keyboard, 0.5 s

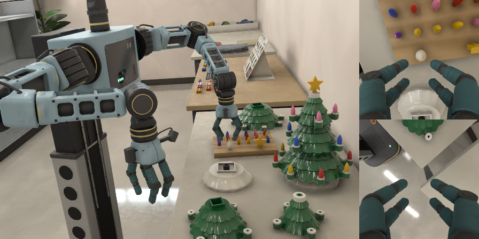R -105 436 752, 0 100 0, 66 0 -75, 36, tips 19 -26 131, 19 26 131, -19 26 131, -19 -26 131. L 141 555 1331, 0 100 0, 98 0 -21, 34, tips 19 25 131, 19 -25 131, -19 -25 131, -19 25 131. Base. Camera 1406, -3 33 94, 100 9 0

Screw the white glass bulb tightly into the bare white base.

L> d3 f33 s2
